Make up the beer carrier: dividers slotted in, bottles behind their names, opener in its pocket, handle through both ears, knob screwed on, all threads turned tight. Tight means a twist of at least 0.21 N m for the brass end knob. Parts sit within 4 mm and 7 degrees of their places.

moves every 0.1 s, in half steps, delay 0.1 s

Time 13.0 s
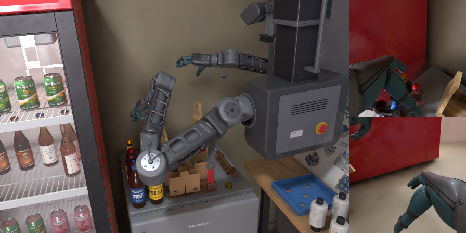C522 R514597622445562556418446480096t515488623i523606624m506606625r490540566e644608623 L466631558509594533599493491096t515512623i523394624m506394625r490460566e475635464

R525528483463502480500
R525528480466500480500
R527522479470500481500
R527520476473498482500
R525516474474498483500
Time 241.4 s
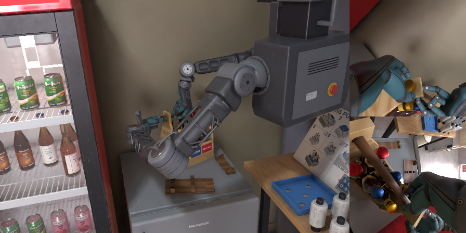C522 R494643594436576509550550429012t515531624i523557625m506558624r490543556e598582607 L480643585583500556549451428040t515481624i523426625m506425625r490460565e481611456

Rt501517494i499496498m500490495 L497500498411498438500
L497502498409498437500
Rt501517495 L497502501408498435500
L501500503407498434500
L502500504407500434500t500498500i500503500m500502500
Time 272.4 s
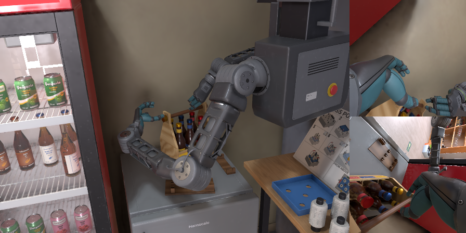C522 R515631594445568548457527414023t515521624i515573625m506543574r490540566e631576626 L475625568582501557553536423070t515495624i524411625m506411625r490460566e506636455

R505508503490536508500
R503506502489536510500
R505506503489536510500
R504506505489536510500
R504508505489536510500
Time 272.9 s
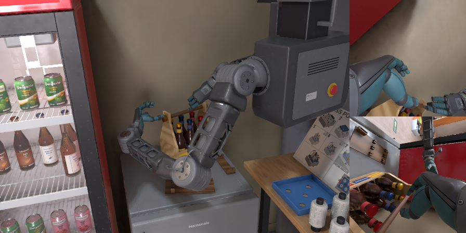C522 R517633595457569558430514430024t515520624i515574625m506543574r490540566e633586626 L475625568582501557553536423070t515495624i524411625m506411625r490460566e506636455

R504508505489536510500
R505506503489536510500
R505506503490536508500
R504508505490536508500
R506510506490536508500
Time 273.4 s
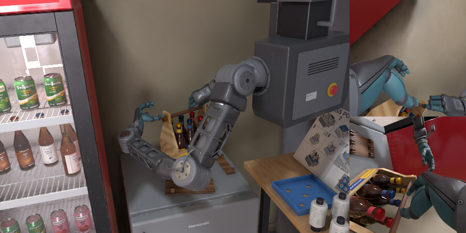C522 R518635596471572563410502456024t515520624i515574625m506543574r490540566e632597623 L475625568582501557553536423070t515495624i524411625m506411625r490460566e506636455

R509512508489536510500
R513514510489536510500
R512516512490534508500e498526487
R512516512490532508500
R512516512491530507500
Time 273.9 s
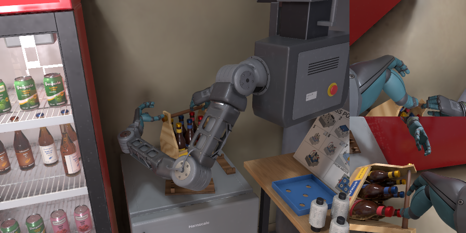C522 R521638599483576563402492483024t515520624i515574625m506543574r490540566e632604620 L475625568582501557553536423070t515495624i524411625m506411625r490460566e507636455

R513516510493528505500
R509512508494524506500
R507510509495518504500
R506508506496514502500
hold
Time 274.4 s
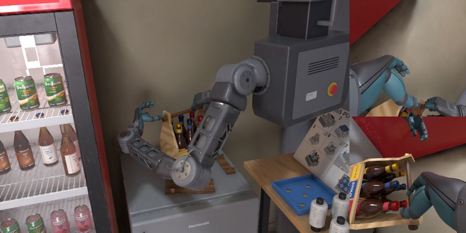C522 R524642601493579561401487505024t515520624i515574625m506543574r490540566e631610617 L475625568582501557553536423070t515495624i524411625m506411625r490460566e507636455

R502502501
hold
hold
R501512503502500501500
R502526508
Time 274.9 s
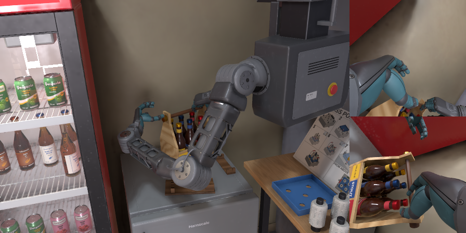C522 R525643602493579561401486507024t515520624i515574625m506543574r490540566e632611616 L475625568582501557553536423070t515495624i524411625m506411625r490460566e507636455

R503536511502502501500
R502534513t500505500i500496500
R500532512e507504500
R498526511i500496500
R497516505t500503500i500496500
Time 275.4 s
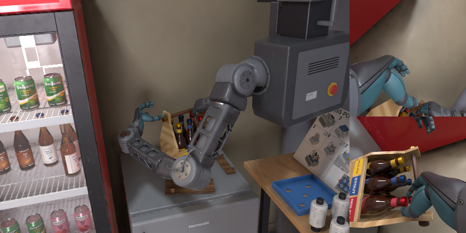C522 R525651605493579561401485508018t515524624i515570625m506543574r490540566e634613615 L475625568582501557553536423070t515495624i524411625m506411625r490460566e507636455

R497506498t500503500i500496500
R494500494i500496500
R494498494t500498500i500496500
R494498494t500501500i500499500
R496500495t501506499i501496499m500500499r500500498
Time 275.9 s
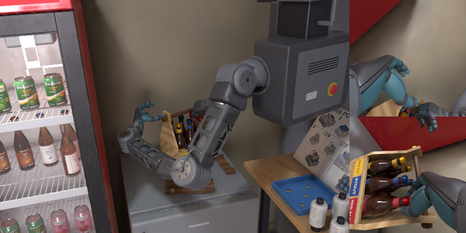C522 R524652604493579561401486508016t515524624i515566626m506543574r490540566e632613615 L475625568582501557553536423070t515495624i524411625m506411625r490460566e507636455

R497500498t501508498i501494498m500500497r500500497
Rt501508498r500500497
Rt501507499i500494499m500500497r500500497
R500500500t501505499i500496499
R506500506t500502500i500498500m500500501r500500501
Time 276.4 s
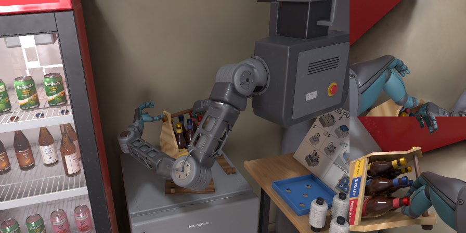C522 R523652603493579561401486508014t515526624i515565625m507543570r490540562e632613614 L475625568582501557553536423070t515495624i524411625m506411625r490460566e507636455

R511500509t500499500i500501500
Rt500497500i500503500
R503498502t500495500i500505500
R500488496
R501476491t500498500i500504500m500500501r500500501
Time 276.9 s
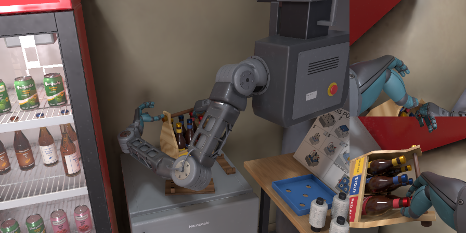C522 R525651604493579561401485508021t514521624i515570625m507543572r490540564e634613615 L475625568582501557553536423070t515495624i524411625m506411625r490460566e507636455

R502466489i500503500m500500502r500500502
R502464489t501500500
R502468489
R501474491t501499500
R501484494i500501500e495490504
